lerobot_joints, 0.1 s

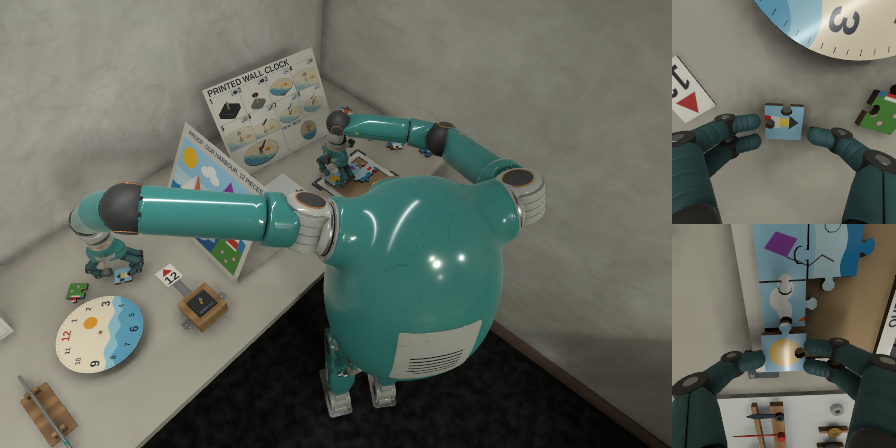R joints 82 13 -69 69 -109 88 32, 465 70 27, -1 0 -100, -79 -61 1, 37, tips 0 -27 130, 12 27 131, -12 27 131. L joints 79 110 -127 78 133 -44 -125, 206 712 24, 0 -1 -100, -11 99 -1, 45, tips 0 32 130, 12 -31 131, -12 -31 131. Torso joints 476. Base. Camera -486 329 1077, 58 -17 -80, -20 -98 7
{"right_j1.pos": 82.3, "right_j2.pos": 13.1, "right_j3.pos": -68.9, "right_j4.pos": 68.8, "right_j5.pos": -108.5, "right_j6.pos": 87.8, "right_j7.pos": 32.4, "right_grip.pos": 30, "right_thumb_x.pos": 0.0, "right_thumb_y.pos": -27.3, "right_thumb_z.pos": 129.8, "right_index_x.pos": 11.5, "right_index_y.pos": 27.0, "right_index_z.pos": 130.6, "right_middle_x.pos": -11.5, "right_middle_y.pos": 27.0, "right_middle_z.pos": 130.5, "left_j1.pos": 79.0, "left_j2.pos": 109.8, "left_j3.pos": -127.0, "left_j4.pos": 77.6, "left_j5.pos": 133.4, "left_j6.pos": -44.1, "left_j7.pos": -124.9, "left_grip.pos": 36, "left_thumb_x.pos": 0.0, "left_thumb_y.pos": 31.8, "left_thumb_z.pos": 129.6, "left_index_x.pos": 11.5, "left_index_y.pos": -30.5, "left_index_z.pos": 131.1, "left_middle_x.pos": -11.5, "left_middle_y.pos": -30.5, "left_middle_z.pos": 131.1, "t1.pos": 475.6, "forward.pos": 0.0, "left.pos": 0.0, "turn_left.pos": 0.0}

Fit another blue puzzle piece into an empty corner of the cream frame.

{"right_j1.pos": 82.2, "right_j2.pos": 12.9, "right_j3.pos": -69.1, "right_j4.pos": 68.1, "right_j5.pos": -108.4, "right_j6.pos": 87.9, "right_j7.pos": 32.1, "right_grip.pos": 18, "right_thumb_x.pos": 0.0, "right_thumb_y.pos": -22.3, "right_thumb_z.pos": 127.8, "right_index_x.pos": 11.5, "right_index_y.pos": 22.0, "right_index_z.pos": 128.6, "right_middle_x.pos": -11.5, "right_middle_y.pos": 21.9, "right_middle_z.pos": 128.6, "left_j1.pos": 79.0, "left_j2.pos": 109.8, "left_j3.pos": -127.0, "left_j4.pos": 77.6, "left_j5.pos": 133.4, "left_j6.pos": -44.2, "left_j7.pos": -124.9, "left_grip.pos": 36, "left_thumb_x.pos": 0.0, "left_thumb_y.pos": 32.0, "left_thumb_z.pos": 129.6, "left_index_x.pos": 11.5, "left_index_y.pos": -30.6, "left_index_z.pos": 131.0, "left_middle_x.pos": -11.5, "left_middle_y.pos": -30.6, "left_middle_z.pos": 131.1, "t1.pos": 475.6, "forward.pos": -0.1, "left.pos": 0.1, "turn_left.pos": 0.0}
